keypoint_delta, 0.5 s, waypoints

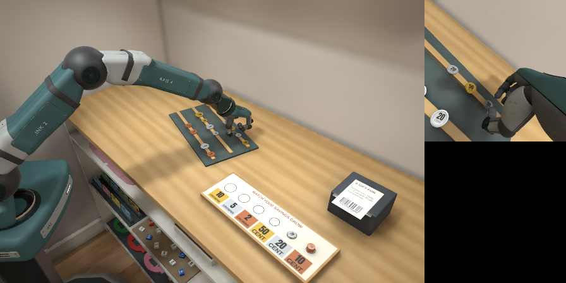R 57 668 932, 0 100 0, 86 0 51, 12, tips 17 28 107, 17 66 108, 7 43 74. Camera 694, -3 60 80, 100 6 0

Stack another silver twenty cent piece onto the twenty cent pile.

R498504503497500499504500504t500500500i500500500m500500500
